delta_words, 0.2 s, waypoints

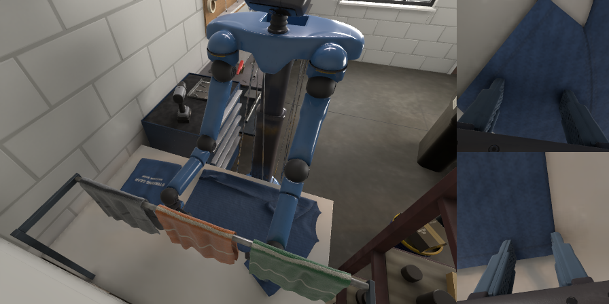R -270 1060 514, 0 100 0, -35 0 -93, 45. L 149 1067 283, 0 100 0, 36 0 93, 70. Base. Camera 1902, -1 74 68, 100 2 0

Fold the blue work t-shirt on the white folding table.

R down 4 L down 2 ccw 1 B499500500
